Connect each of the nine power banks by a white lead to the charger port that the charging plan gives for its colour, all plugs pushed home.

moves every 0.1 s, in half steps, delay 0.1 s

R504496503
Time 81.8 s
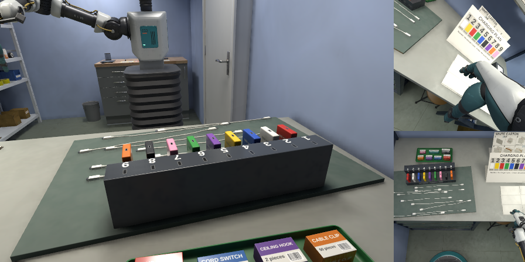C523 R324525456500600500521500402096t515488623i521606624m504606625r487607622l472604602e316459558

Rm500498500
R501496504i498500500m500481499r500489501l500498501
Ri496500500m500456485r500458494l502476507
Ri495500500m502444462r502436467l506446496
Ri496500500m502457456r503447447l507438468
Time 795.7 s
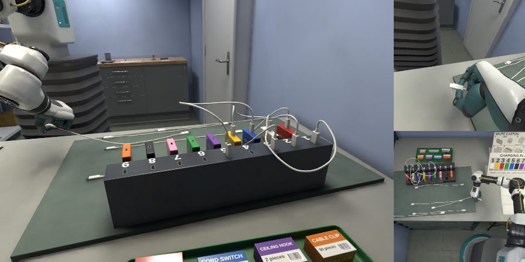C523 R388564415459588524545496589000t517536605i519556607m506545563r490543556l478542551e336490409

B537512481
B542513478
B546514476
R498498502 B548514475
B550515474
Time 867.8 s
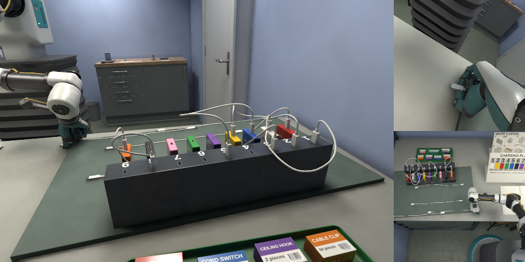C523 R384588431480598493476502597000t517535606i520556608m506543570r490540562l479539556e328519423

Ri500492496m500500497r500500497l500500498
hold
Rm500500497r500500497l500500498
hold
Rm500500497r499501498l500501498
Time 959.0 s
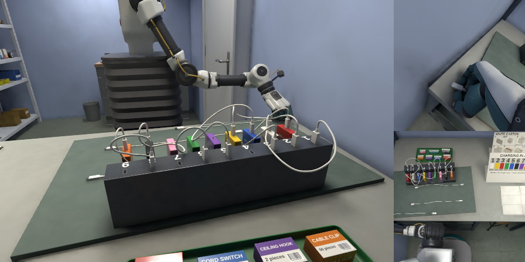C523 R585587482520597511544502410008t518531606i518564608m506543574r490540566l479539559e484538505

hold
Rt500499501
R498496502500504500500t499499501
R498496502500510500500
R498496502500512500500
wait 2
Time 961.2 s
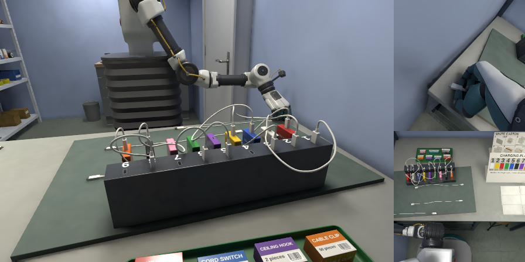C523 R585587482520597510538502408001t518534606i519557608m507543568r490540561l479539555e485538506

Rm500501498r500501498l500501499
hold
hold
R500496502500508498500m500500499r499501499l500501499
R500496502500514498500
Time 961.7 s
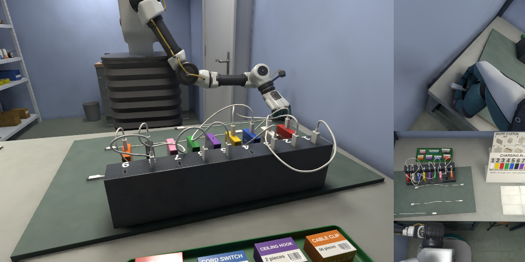C523 R585587482521597510537502407001t518534606i518557608m507544566r490541559l479540554e485538506

R499496504t500501500i500499500r500501500
R499496504500504500500t500499500i500501500m500500501r501499501l500499501
Rt500496500i500503500
Rt500496501i500503500
Rt500497500i500503500
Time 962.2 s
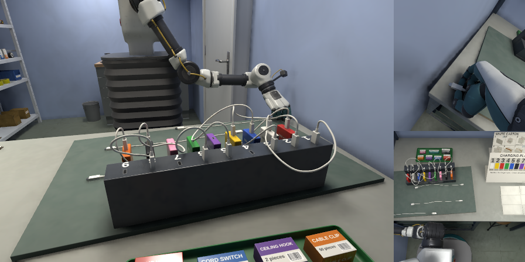C523 R586587482521597509532502405006t518531606i518560608m507544566r491540559l478540554e486537507

Rt500501500i499503500m500500502r500500502l500500502
Rt500501500m500499505l501499504
Rm500500506r499500502
Rm500500505r499500502
Rr499500502l500500502
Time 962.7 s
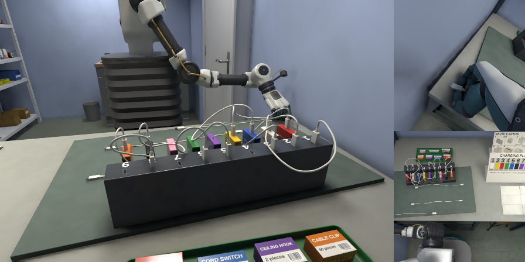C523 R586587482521597509532502405007t518531606i518563608m507544572r490540562l479539558e486537507

Rm500500502r500500502
Rr500500502
Rr500500502
Rr500500502
R500498502
R500498502500500502500
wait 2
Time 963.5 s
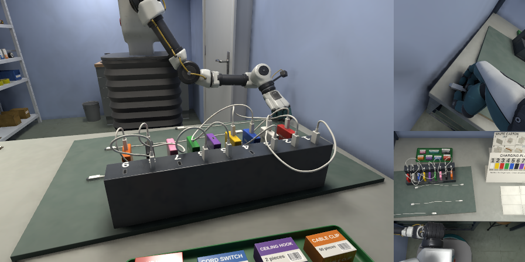C523 R586588482521597509532502405007t518531606i518563608m507543574r490540566l479539559e487537507

hold
Rt500505500i501495500
hold
Ri501495500
Rt500499500i500499500
Rt500500498i500497498m500500499
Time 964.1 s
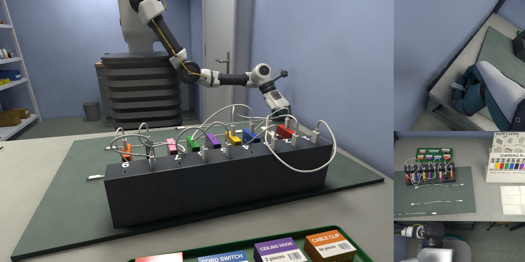C523 R586588482520597509532502405001t518535607i518559609m507543574r490540566l479539559e487537507

Rt500503497i501494496m500500497r500500497l500501498
Rt500506496i501493496l501500497
Rt501506497m500500497r500500497l501501497
Rt501507497i501494497m500500497r500500497l501501498
Rt501507498m500500497r500500497l501500498
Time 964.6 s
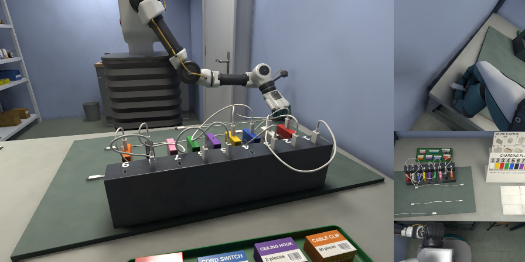C523 R586588482520597509532502405000t518535605i519557607m507544571r490540563l479540556e487537507

Ri501493497m500500497l500500498
Rm500500497r500500497l500500498
hold
Rm500500497r500501497l500501498
hold
hold
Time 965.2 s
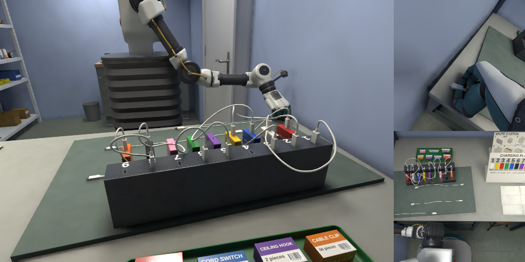C523 R586588482520597509532502405000t518535606i518557607m507544565r490541557l479541552e487537507

R498492502m500501498r499501499l500501498
R498488502
R498482502
R498480502r500502499
hold
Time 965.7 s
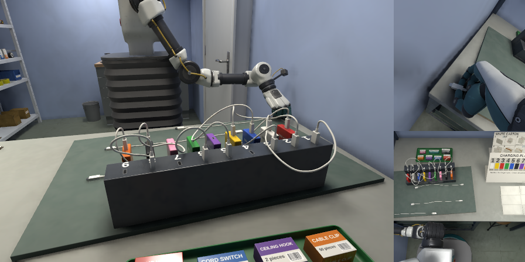C523 R586585483521597509532502405001t518535606i518557607m507545563r490542556l478542551e487537507

hold
hold
Rt502512494i503488493m500500501r500500501l500500501
Rt502520488i504481487
Rt503522486i505480486
Rt503523485i505479485
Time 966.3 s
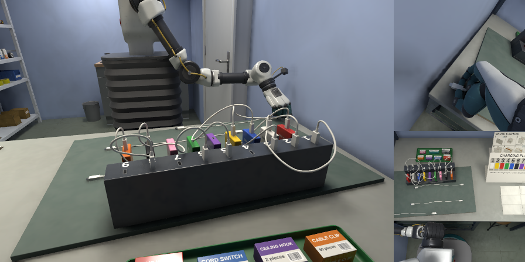C523 R586585482520597509532502405000t518536605i519556607m507545564r490543557l478542551e487537507

Rm500500499r500500499
hold
Ri505479486
R496484499
R493466495498502500500
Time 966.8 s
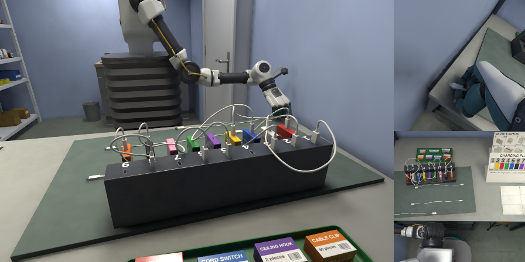C523 R586584482520597509532502405000t518536606i519556607m507545563r490543556l478542551e487537507

R477452479
R455452459496504501500
R438454440495506505500
R434452429492506509500
R433446422492504513500
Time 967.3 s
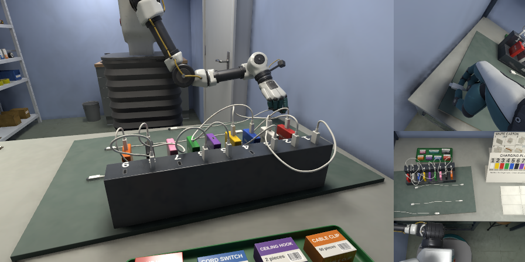C523 R575573471518598505529499404000t518536606i519556607m507545563r490543556l478542551e479540498

R435444423491504517500
R436440427488502518500
R436438431488502520500
R436438439490500522500
R444440451492500521500
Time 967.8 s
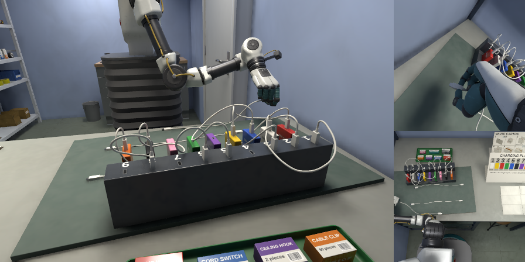C523 R558559452503600496527495404000t518536606i519556607m507545563r490543556l478542551e473538480

R454452463493498517500
R466462475493498513500
R478474488
R489486496497500504500
R496494501500500502500
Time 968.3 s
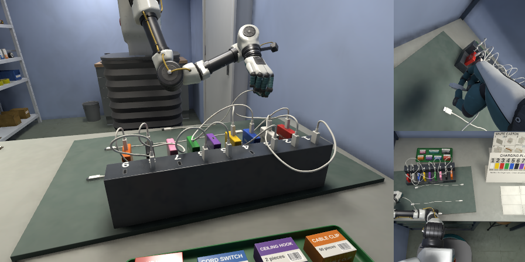C523 R550551446493599492529494404000t518536606i519556607m507545563r490543556l478542551e471535472

hold
hold
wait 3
R502498502
hold
hold
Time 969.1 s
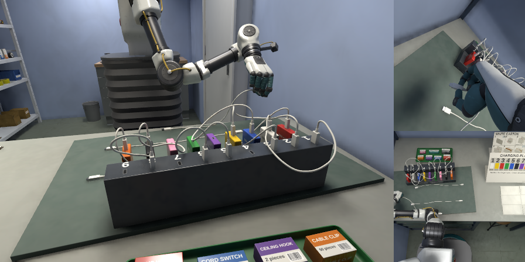C523 R550551446493599492529495404000t518536606i519556607m507545563r490543556l478542551e472535472

R500496502
hold
B500500499
B497499490
B492499474
B487498457
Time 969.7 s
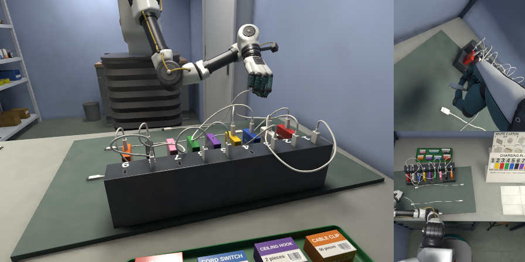C523 R546551442492599492526495403000t518536606i519556607m507545563r490543556l478542551e468535471

B483498444
B480497438
B481497441
B484498448
B488499461
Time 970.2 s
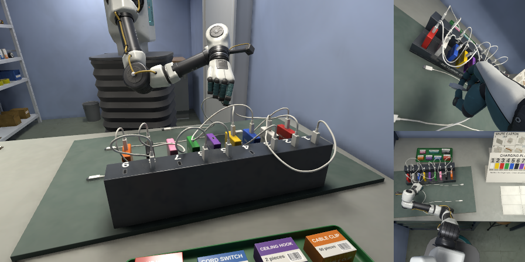C523 R509551419491599494504495400000t518536606i519556607m507545563r490543556l478542551e440535464

B494499480
hold
hold
hold
hold
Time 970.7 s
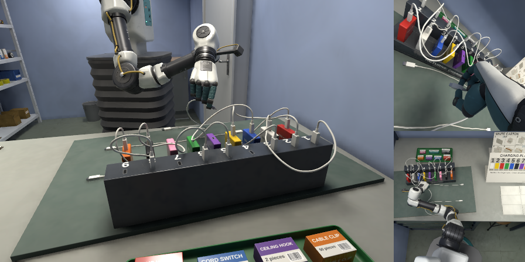C523 R504551416491599495501495400000t518536606i519556607m507545563r490543556l478542551e436535463

hold
R494496501
R485498491499498504500
R476498477498494510500
R460498462497492518500
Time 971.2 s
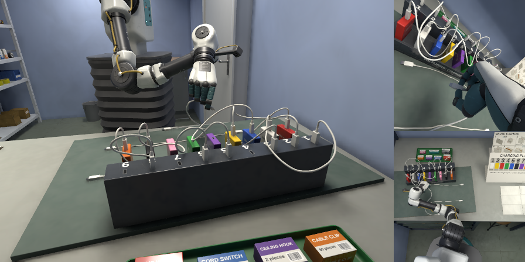C523 R501551414488599494503494400000t518536606i519556607m507545563r490543556l478542551e433534461

R450498454498490522500
R441494448499488526500
R435488445499486528500
R433480443498486530500
R435476447498486532500
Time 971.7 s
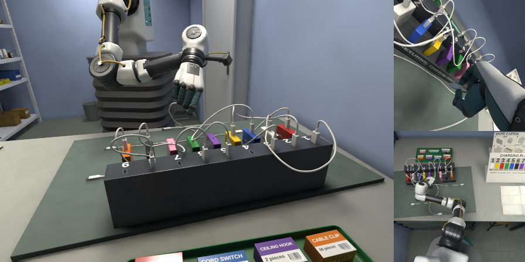C523 R485550400467594490515495401000t518536606i519556607m507545563r490543556l478542551e421524445

R443474455498486530500
R454474463499488526500
R467476471500490520500
R477480481501494516500
R489488492500496510500
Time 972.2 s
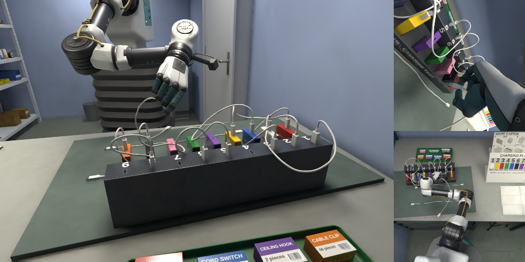C523 R474544391449585486525499403000t518536606i519556607m507545563r490543556l478542551e412509434

R496494499
hold
hold
hold
hold
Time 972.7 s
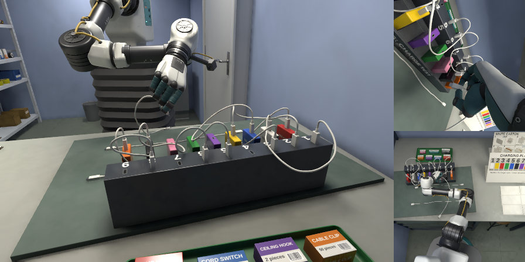C523 R473544390448584486526500403000t518536606i519556607m507545563r490543556l478542551e412508434

hold
R501502486495500503500
R500508467489498506500
R499518453486496512500
R497522449483496517500
R500524455486496518500
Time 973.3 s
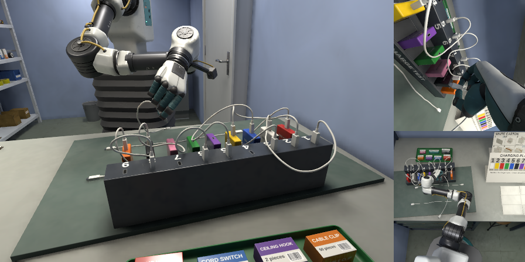C523 R472547381442578478527494404000t518536606i519556607m507545563r490543556l478542551e417516439

R506524467489498514500
R508518477494498511500
R507514487
R503504494497500504500
hold
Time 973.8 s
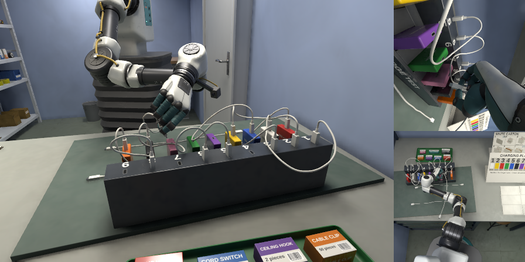C523 R473552375435572474529492405000t518536606i519556607m507545563r490543556l478542551e424522444

hold
hold
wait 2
R501500496
R500504490498500502500
R503504484496500501500
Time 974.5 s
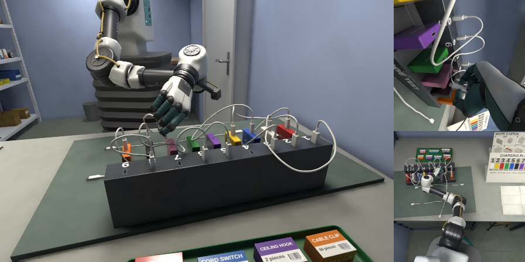C523 R473552374435571473529491405000t518536606i519556607m507545563r490543556l478542551e425523444

R506500481
R506496477
R507496475
R507496475
R507496475
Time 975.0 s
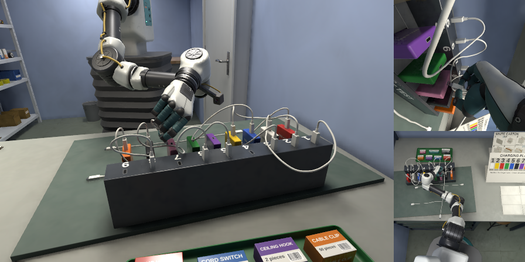C523 R475553368435571473529490405000t518536606i519556607m507545563r490543556l478542551e429522444

R506496479
R506496481
R505496487
R504496491t504523484i505480486l501500499
hold
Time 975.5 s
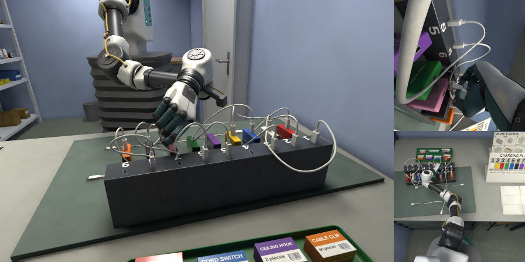C523 R476553363435571473529490405000t518536606i519556607m507545563r490543556l478542551e434521444

hold
hold
hold
hold
hold
R497490504501500496500
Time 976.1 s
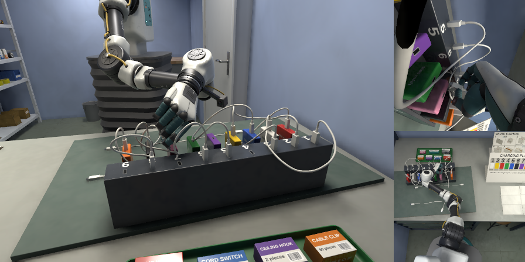C523 R476553362435571472529490405000t519536606i519556607m507545563r490543556l478542551e434521444

R497484506501502494500
R493478515502502490500
R491478527502500490500
R489480535504500491500
R491484535504500491500
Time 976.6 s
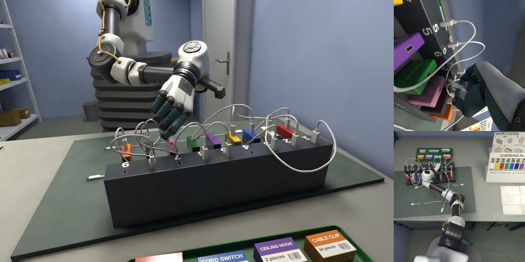C523 R475549367440576474528489405000t519536606i519556607m507545563r490543556l478542551e426519441

R493488529503500493500
R496490522501500494500
R498492512
hold
R499498504502500500500
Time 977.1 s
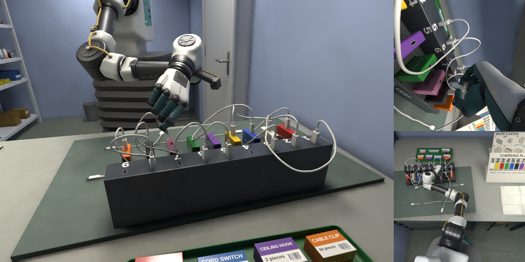C523 R474548371444579475527489404000t519536606i519556607m507545563r490543556l478542551e421516439

hold
R500496502
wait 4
R502494500
hold
R500496502
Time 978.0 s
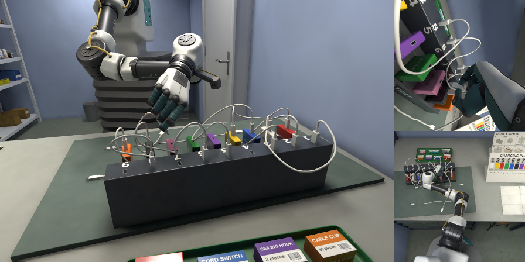C523 R474548371443579475527490404000t519536606i519556607m507545563r490543556l478542551e421516439

hold
hold
hold
R502496502497500506500
R506498501495500515500
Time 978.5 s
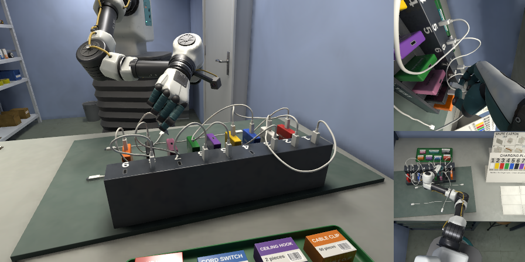C523 R474548371442578475527489404000t519536606i519556607m507545563r490543556l478542551e421517439

R510500502496500524500
R512500502494500529500
R511500504494500533500
R511500504493498537500
R512500502493498537500
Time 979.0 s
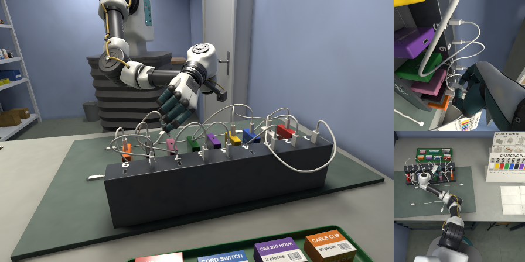C523 R476548371425559472530493405000t519536606i519556607m507545563r490543556l478542551e436524448

R512500502493500537500
R509504504492500533500
R507510503493500527500
R504512503494498519500
R503508505498498512500
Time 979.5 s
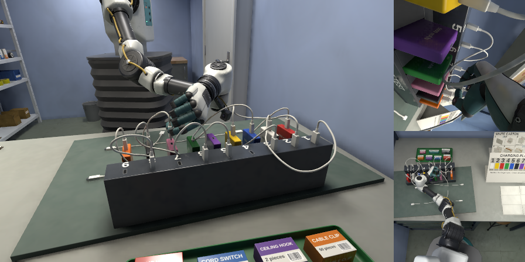C523 R478549371412536469532496405000t519536606i519556607m507545563r490543556l478542551e448525454

R499502504499500506500
hold
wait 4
R497496504
hold
Rt502522485i505479485
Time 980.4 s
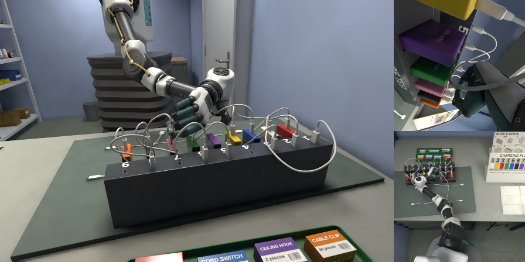C523 R478550371411534469532496405000t519536606i519556607m507545563r490543556l478542551e449525455

R498496502
hold
hold
R498496502
R496498501
hold
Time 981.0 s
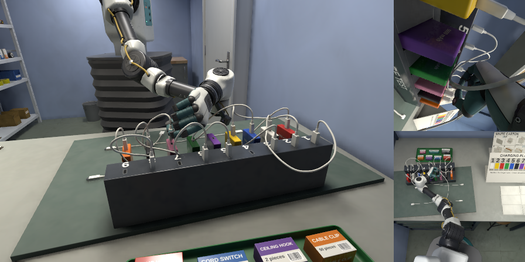C523 R478550371411534469532496405000t519536606i519556607m507545563r490543556l478542551e449525454

R497500504
R499500504
R499502504
hold
hold
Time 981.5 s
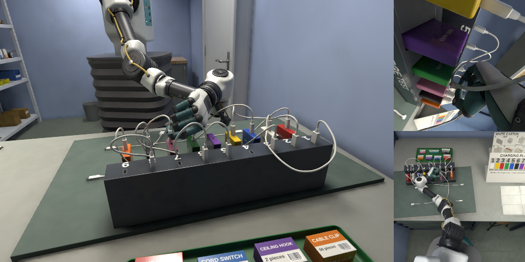C523 R478551371411534469532496405000t519536606i519556607m507545563r490543556l478542551e449525455

hold
R498498502
R498500502
hold
hold
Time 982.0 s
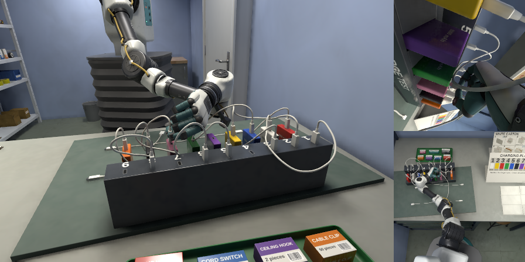C523 R478551371411534469532496405000t518536606i519556607m507545563r490543556l478542551e449525455

R499502504
hold
hold
hold
R498494502
hold
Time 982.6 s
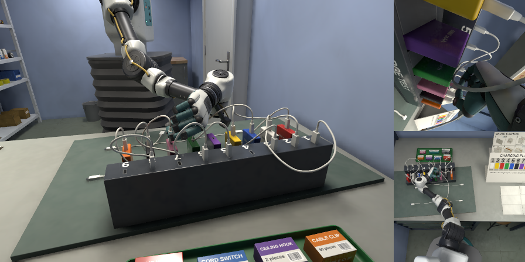C523 R478551371411534469532496405000t518536606i519556607m507545563r490543556l478542551e449525455

R500494502
hold
hold
R500494502
hold
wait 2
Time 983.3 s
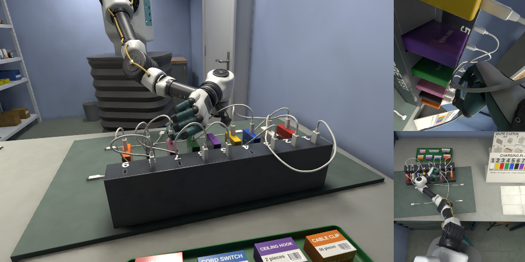C523 R478551371411534469532496405000t518536606i519556607m507545563r490543556l478542551e449525455

R499496504
hold
hold
hold
hold
R500498502
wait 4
R498498502
R498500502
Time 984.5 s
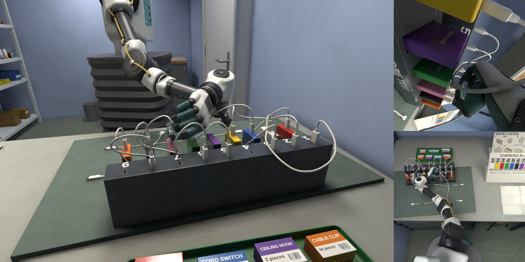C523 R478551371411534469532496405000t518536606i519556607m507545563r490543556l478542551e450525455

hold
hold
hold
R497502504
hold
